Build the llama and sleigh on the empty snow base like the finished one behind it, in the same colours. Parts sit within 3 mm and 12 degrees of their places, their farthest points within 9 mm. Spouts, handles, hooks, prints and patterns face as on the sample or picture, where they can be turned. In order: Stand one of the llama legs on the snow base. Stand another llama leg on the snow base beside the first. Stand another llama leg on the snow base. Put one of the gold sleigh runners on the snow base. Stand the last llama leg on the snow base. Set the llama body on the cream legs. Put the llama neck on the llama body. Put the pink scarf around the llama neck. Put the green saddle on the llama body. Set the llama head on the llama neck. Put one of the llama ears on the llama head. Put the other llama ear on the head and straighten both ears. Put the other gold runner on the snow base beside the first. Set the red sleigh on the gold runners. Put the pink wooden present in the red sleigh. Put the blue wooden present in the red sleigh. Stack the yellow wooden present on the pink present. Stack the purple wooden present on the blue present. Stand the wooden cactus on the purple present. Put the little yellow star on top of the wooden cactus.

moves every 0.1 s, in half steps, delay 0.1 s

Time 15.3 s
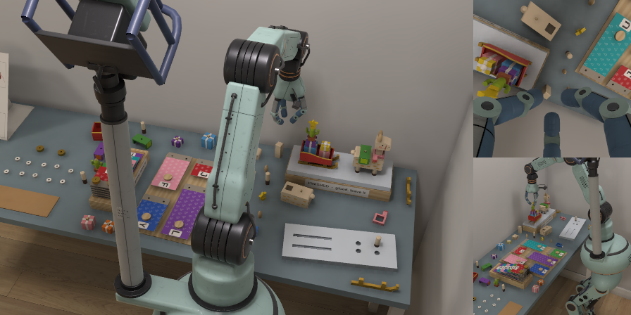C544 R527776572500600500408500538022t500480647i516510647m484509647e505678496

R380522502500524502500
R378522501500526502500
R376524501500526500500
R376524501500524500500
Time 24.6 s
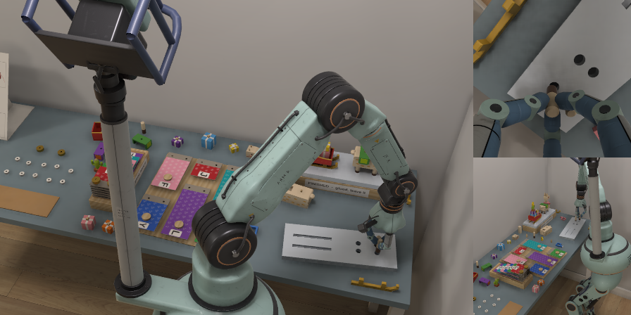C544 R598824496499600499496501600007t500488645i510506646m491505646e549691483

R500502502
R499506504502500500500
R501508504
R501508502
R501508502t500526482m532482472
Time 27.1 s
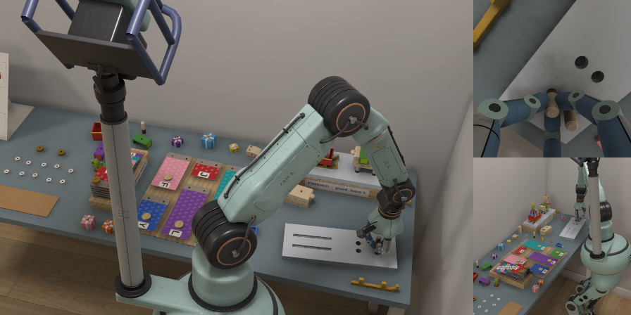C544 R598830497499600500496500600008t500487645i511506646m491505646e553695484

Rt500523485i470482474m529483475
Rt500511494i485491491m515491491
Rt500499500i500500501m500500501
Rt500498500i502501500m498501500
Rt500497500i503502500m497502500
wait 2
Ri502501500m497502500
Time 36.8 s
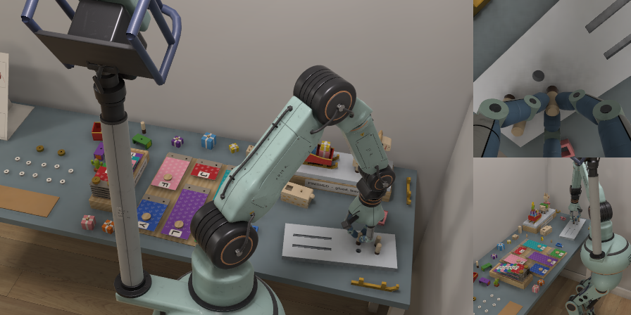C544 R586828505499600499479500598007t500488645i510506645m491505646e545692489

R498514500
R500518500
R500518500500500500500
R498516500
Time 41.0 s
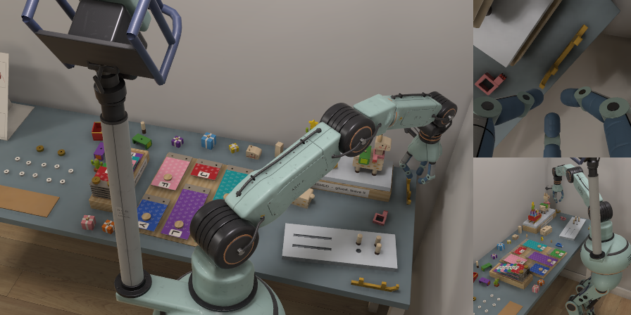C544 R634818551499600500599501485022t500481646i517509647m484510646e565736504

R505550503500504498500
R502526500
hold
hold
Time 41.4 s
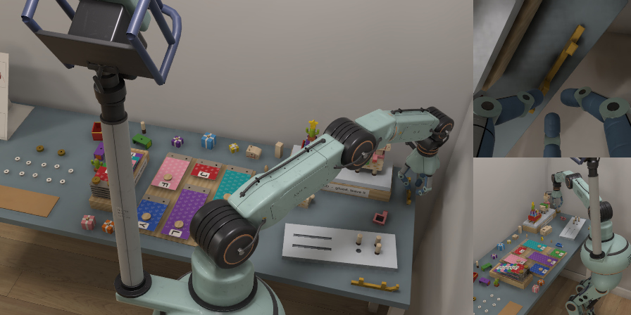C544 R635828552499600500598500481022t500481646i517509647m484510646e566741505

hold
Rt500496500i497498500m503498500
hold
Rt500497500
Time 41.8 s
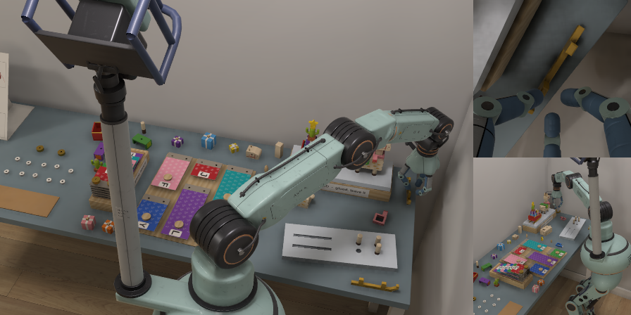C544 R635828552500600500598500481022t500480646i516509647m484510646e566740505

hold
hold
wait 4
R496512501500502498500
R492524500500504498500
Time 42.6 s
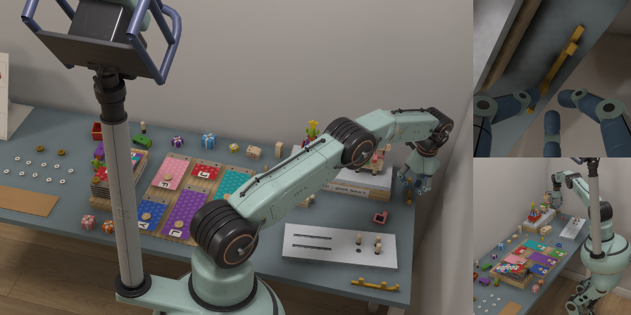C544 R635828552500600500598500481020t500477646i514508647m487508646e566740505

R494528501
R498526500
R500516500
hold
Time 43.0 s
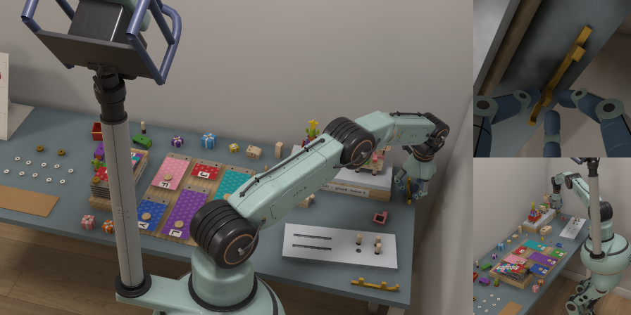C544 R633833552500600500598500480020t500477646i514508647m487508646e566741505

hold
hold
R500500500t500505500i496498500m504498500
hold
Rt500505500i495498500
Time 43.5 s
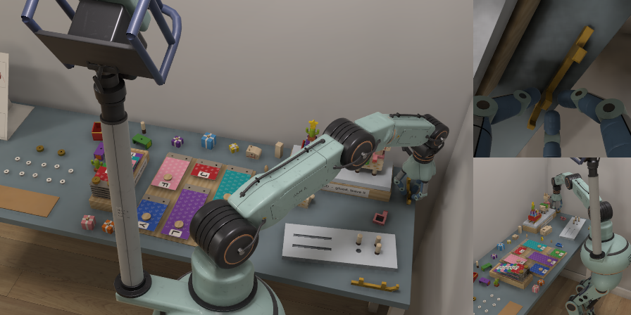C544 R633834552500600500598500480017t500479646i512507647m488507646e566742505

Rt500505500i495497500m504498500
Rt500505500i495497500m504498500
Rt500505500i495497500m504498500
Rt500501499i498499498m501499499
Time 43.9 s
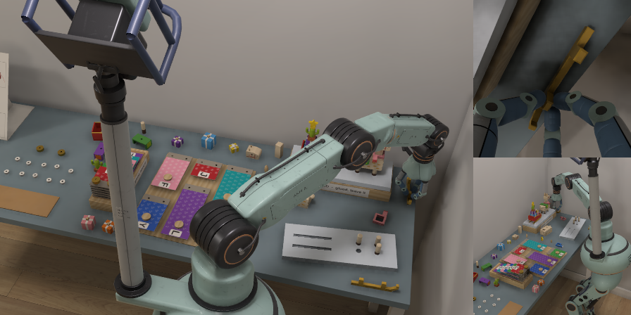C544 R633834552500600500598500480007t500484647i508505647m492506647e566741505

Rt500512494i485491490m513491491
Rt500522487i474484477m525484479
Rt500529481i468480468m532481469
Ri469480470m530482471
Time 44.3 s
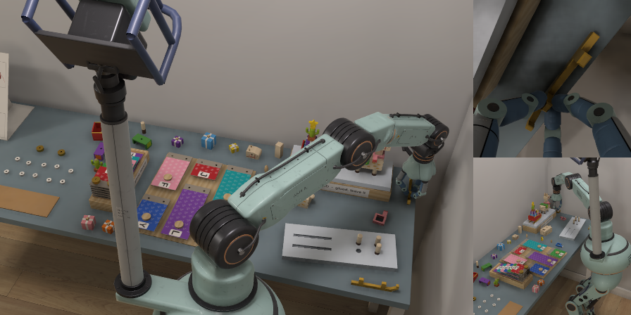C544 R633834552500600500598500480002t500486646i505504646m495504645e566742505

Ri468481470
hold
Rt500527483
hold
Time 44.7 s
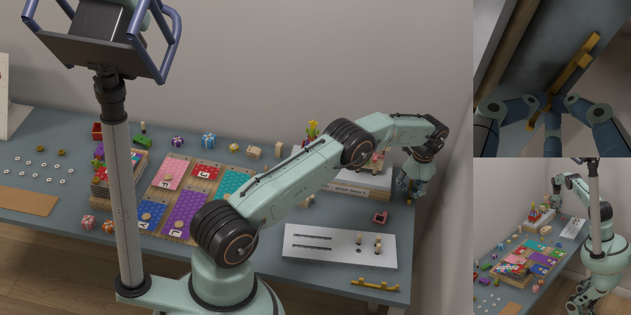C544 R633834552500600500598500480001t500487646i505504646m495504645e566742505

R500490500
R498474500
R495450497
R489422493
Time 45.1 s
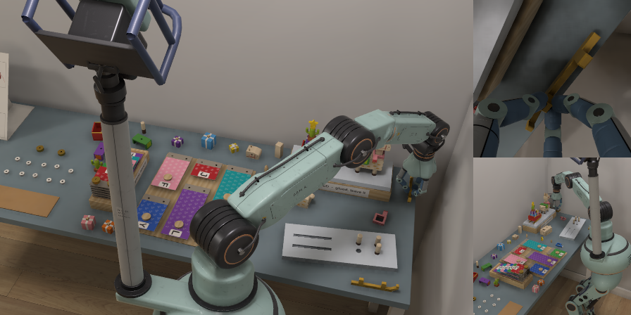C544 R633828551501600500598499480001t500487646i505504646m495504645e565737505

R479406485
R466400477
R450406467
R430422456
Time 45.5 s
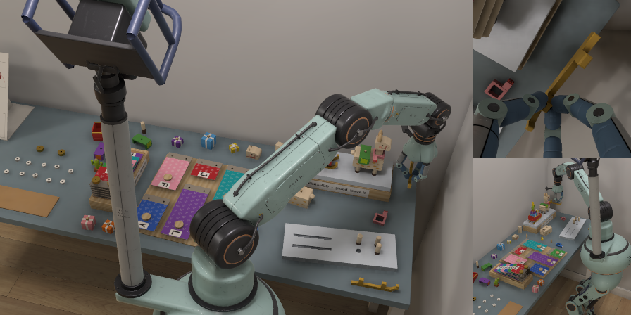C544 R628810548501600500598499480001t500487646i505504646m495504645e560721502

R414446446
R407478441
R408506439500486502500
R409524441498462501500
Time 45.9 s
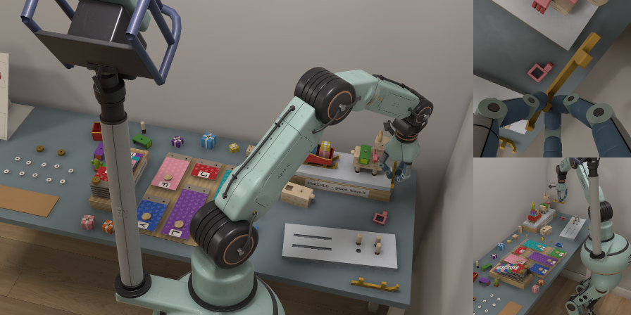C544 R607801534501600501599499484001t500487646i505504646m495504645e544693493

R416532447498442501500
R425532453498430501500
R429532454497424503500
R431532454497424503500
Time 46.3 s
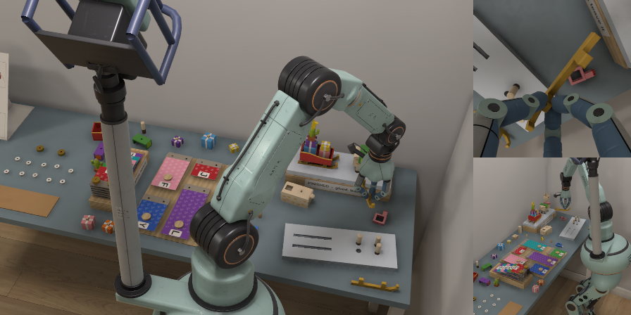C544 R592807523501600500596499526001t500487646i505504646m495504645e537687490

R431534454498424501500
R430534456498424501500
R430536456499422504500
R432538457499424504500
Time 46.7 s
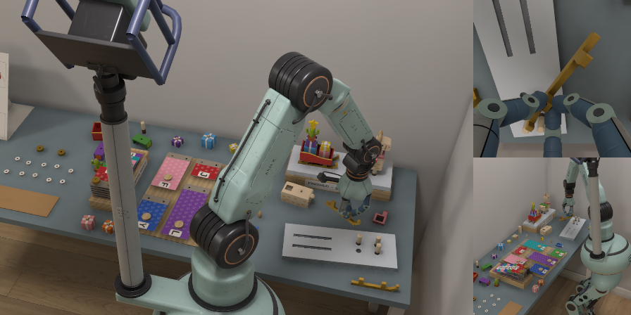C544 R575816512501600499561501580001t500487646i505504646m495504645e531682488

R434540457498426501500
R440536461498434501500
R452534468498446501500
R470532480500464502500
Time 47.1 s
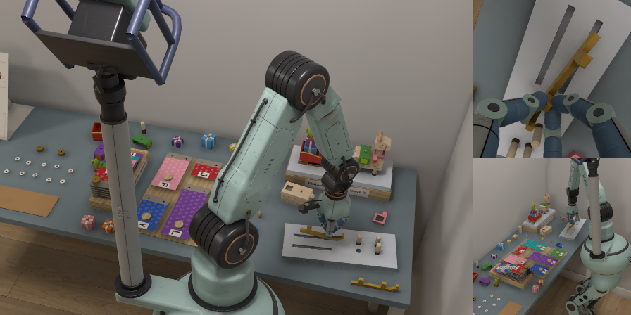C544 R562824503501600497515502599001t500487646i505504646m495504645e531682489

R484524490500482502500
R493512494
hold
R500498500500500500500
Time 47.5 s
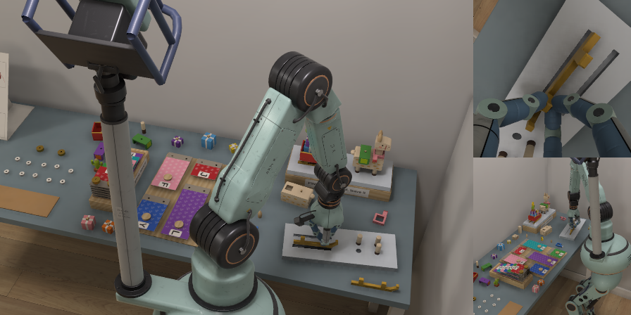C544 R560828502501600497507503600001t500487646i505504646m495504645e532683490

hold
R500502500
R498506500500498500500
R498508500
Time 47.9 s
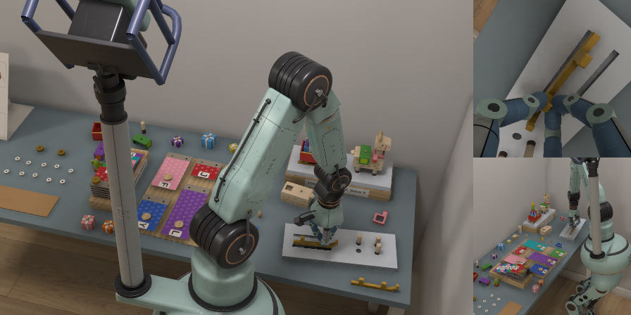C544 R559828502501600497506503600001t500487646i505504646m495504645e532684490

R500508500
R500508500
R500506500
R500506500
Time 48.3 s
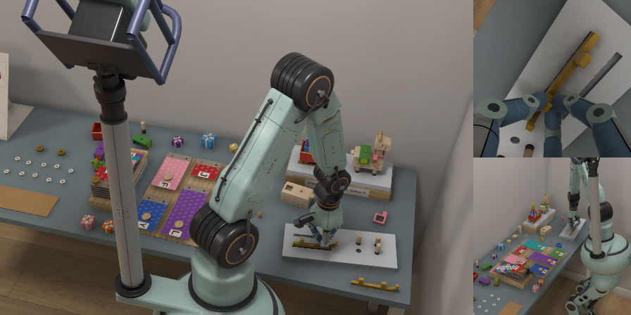C544 R559829502501600497506503600001t500487646i505504646m495504645e533685491

R500506500
R500506500
R498506500
R498508500
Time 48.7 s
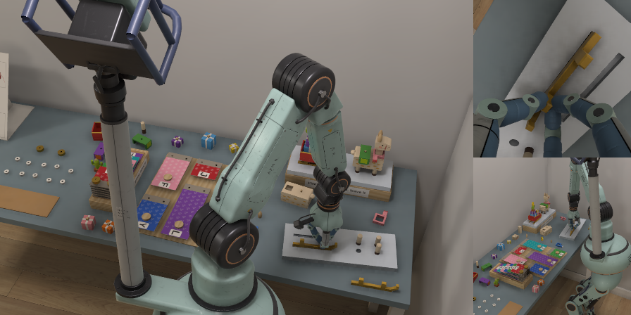C544 R559831502501600497506503600001t500487646i505504645m495504645e534686492

R498510500
R498514501
R498516501
R498518500
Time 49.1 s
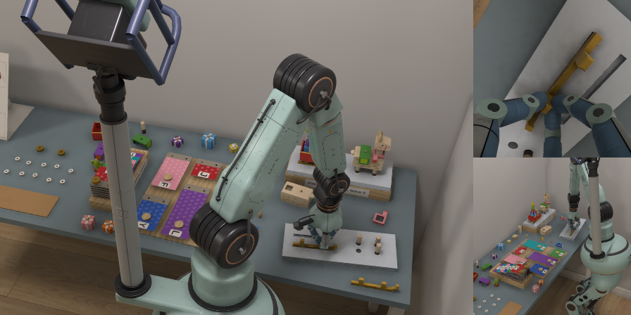C544 R559832502501600497506503600001t500486646i505504645m495504644e535687493

R500522500i469481470
R500522500
R502500500
hold
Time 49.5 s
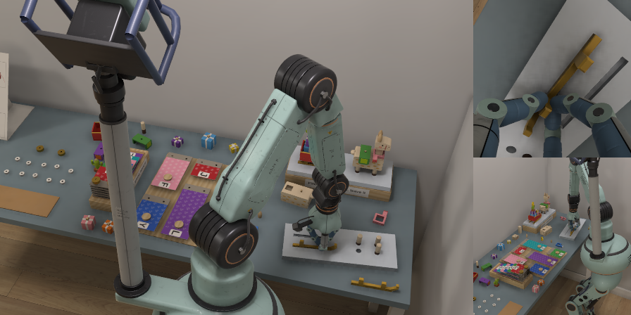C544 R559833502501600497506503600001t500486646i505503645m495504644e535687493

Rt500527482
hold
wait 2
Rt500509494i484490487m514491489
Rt500492499i509505501m490505502
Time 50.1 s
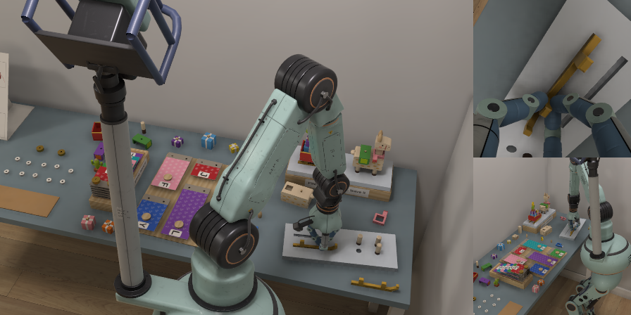C544 R559833502501600497506503600001t500486646i505503645m495504644e535687493

Rt500489499
Rt500489500i509506502
Rt500496501m494503502
Rt500503502
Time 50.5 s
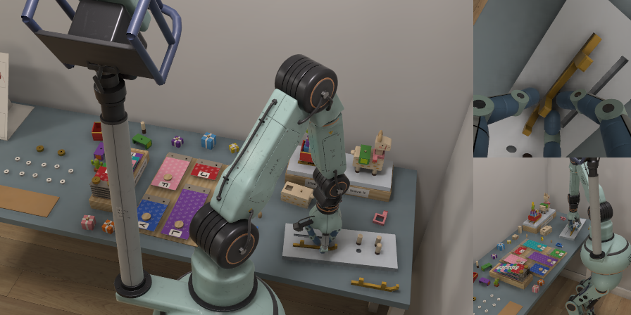C544 R559833502501600497506503600021t500475645i513508646m486508646e536687493

Rt500506501
hold
hold
hold
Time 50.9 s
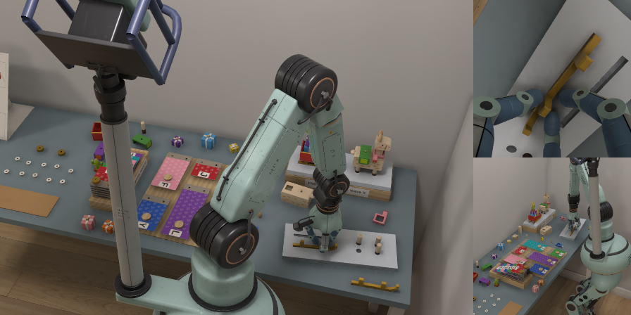C544 R559833502501600497506503600020t500480646i515509647m485509647e536687493

R500488500
R500476500
R500464500
R500458500
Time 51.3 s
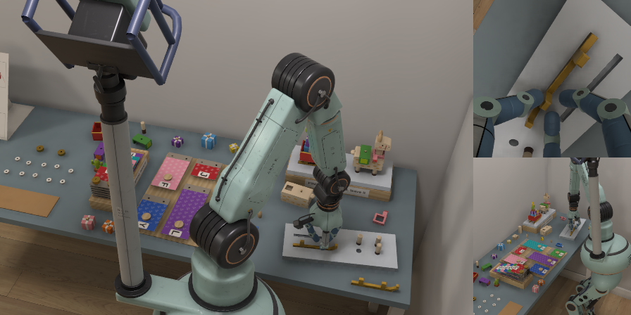C544 R559828502501600497506503600020t500481646i515509647m485509647e532684491

R500462500
R500474500
R500486500
hold
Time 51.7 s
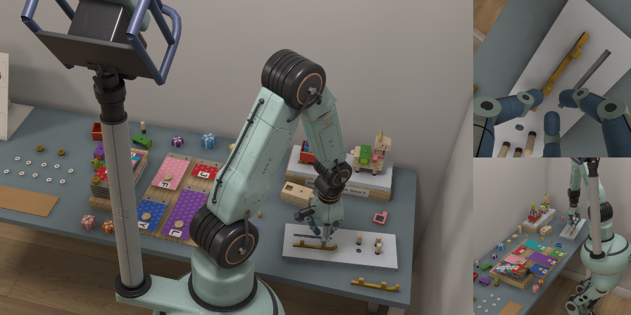C544 R559822502501600497506503600020t500481646i515509647m485509647e528680487

hold
hold
B500501500
B500506500
B500512500
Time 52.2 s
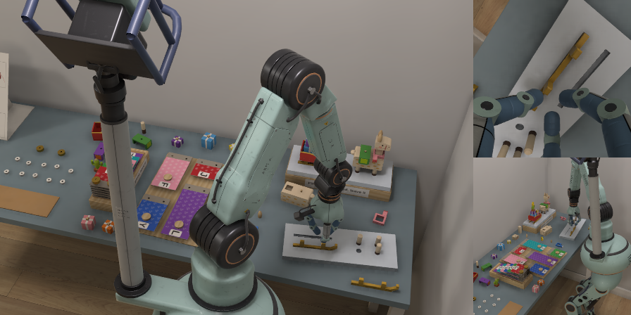C544 R559822502501600497506503600020t500481646i515509647m485509647e528680487

B500518500
B500523500
B500527500
B501530500
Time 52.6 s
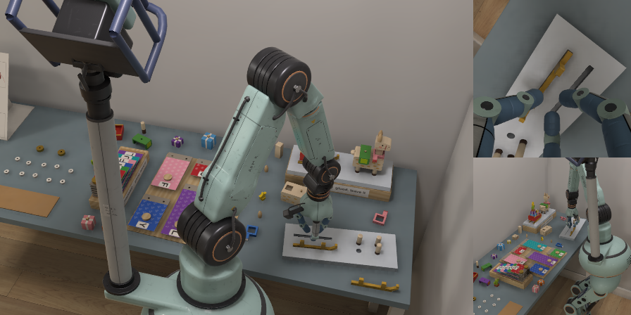C544 R549822504501600497506503600020t500481646i515509647m485509647e518680490

B501533499
B500535499
B500535500
B500534500
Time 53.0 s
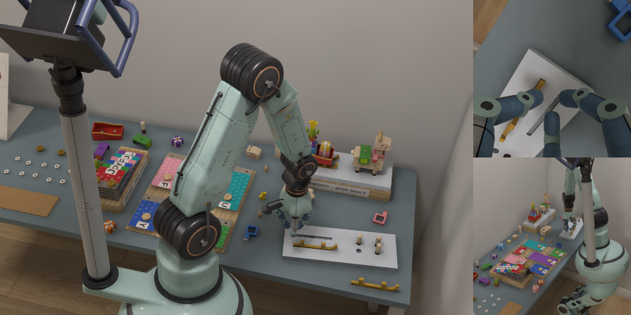C544 R537822508501600497506503600020t500481646i515509647m485509647e507680492

B500532500
B500529500
B501526500
B501520500
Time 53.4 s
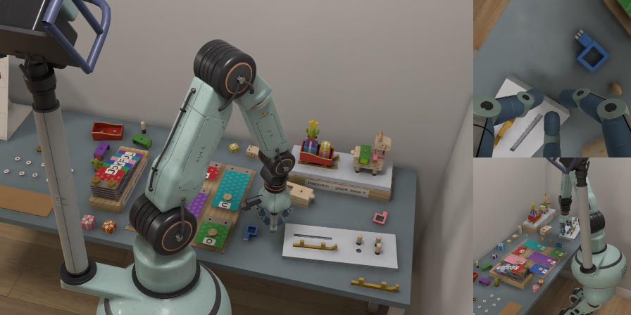C544 R522822511501600497506503600020t500481646i515509647m485509647e491680497

B500515500
B500509500
hold
hold
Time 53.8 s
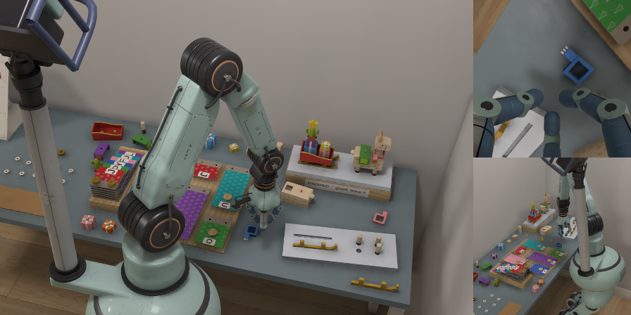C544 R517822512501600497506503600020t500481646i515509647m485509647e486680498

R501498502i502501500m498501500
R491486510
R478476522m499501500
R460478548
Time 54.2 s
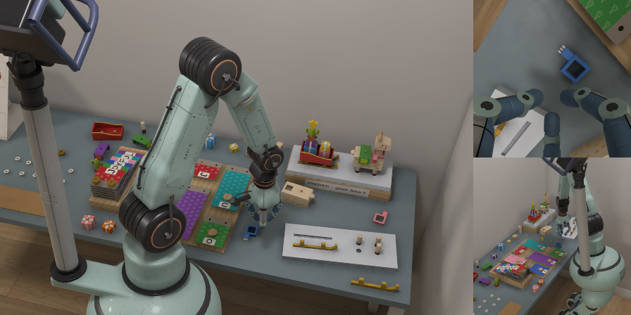C544 R516819515501600497506503600022t500481646i516510647m483509647e483678497

R441486572
R427492589
R422494594
R419496598
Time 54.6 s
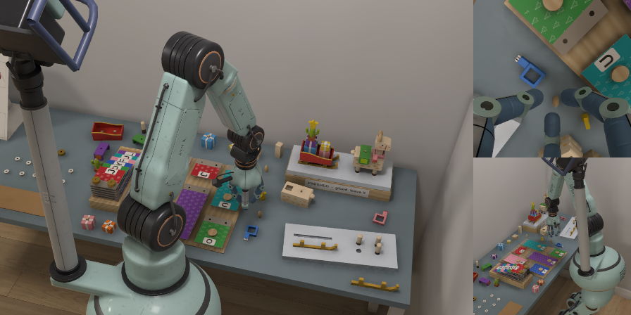C544 R503817530501600497506503600022t500481646i517510647m484510647e476677501

R419496598
R418498600
R417498597504498501500
R419500596
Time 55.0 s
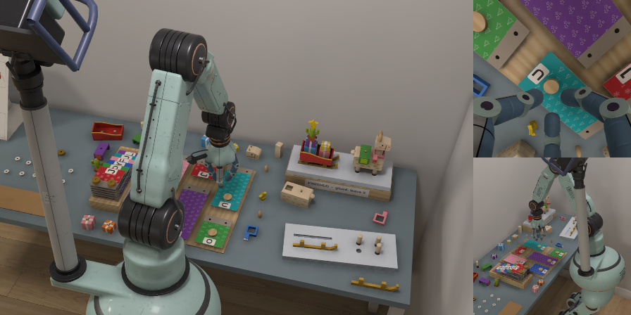C544 R484816551501600497506503600022t500481646i517510647m484510647e468679509

R419500598
R419502598
R421504596
R419504598
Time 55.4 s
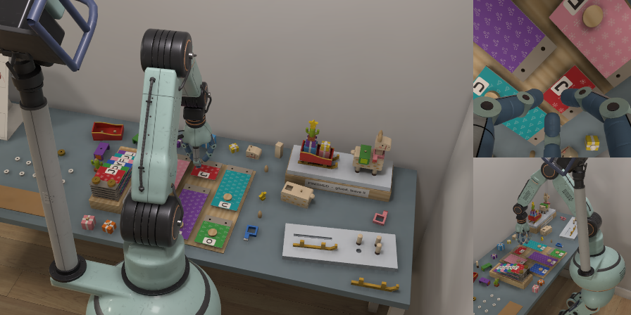C544 R466816572501600498505502600022t500481646i517510647m484510647e461684518

R419504598
R421506596
R419508598
R419508598
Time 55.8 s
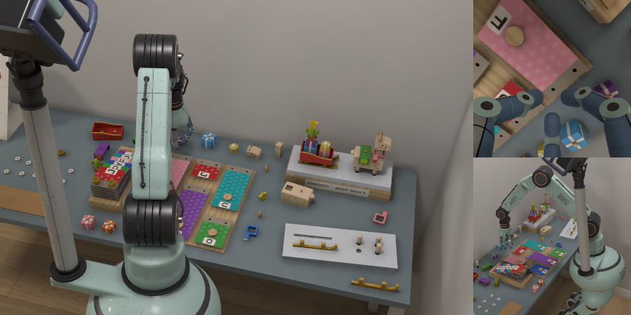C544 R448817593501600498505502600022t500481646i517510647m484510647e453694529

R419510598504498501500
R421510596
R421510598
R425512591
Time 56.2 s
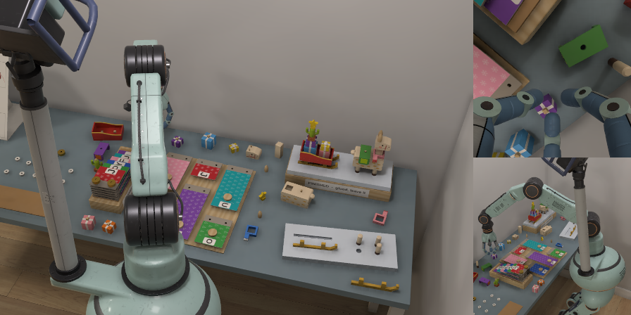C544 R430819614501600499505501600022t500481646i517510647m484510647e443709540

R435514581
R453520559
R471522536
R488512516
